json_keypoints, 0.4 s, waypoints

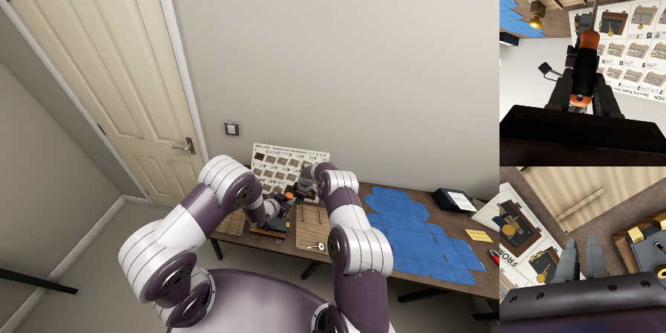R 568 -126 993, 0 0 -100, -94 33 0, 15. L 462 -53 1136, 73 -49 -48, 55 83 -2, 32. Base. Camera 22 19 1746, 69 15 -70, 22 -98 0
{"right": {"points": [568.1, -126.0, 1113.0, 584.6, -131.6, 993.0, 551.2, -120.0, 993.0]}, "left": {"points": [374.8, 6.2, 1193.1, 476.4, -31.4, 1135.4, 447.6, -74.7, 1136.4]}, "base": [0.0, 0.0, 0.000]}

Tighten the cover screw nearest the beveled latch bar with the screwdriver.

{"right": {"points": [568.2, -126.9, 1113.2, 584.7, -132.3, 993.2, 551.3, -120.7, 993.3]}, "left": {"points": [396.9, 30.4, 1190.7, 478.3, -39.1, 1132.9, 447.3, -64.1, 1133.0]}, "base": [0.0, -0.1, 0.000]}
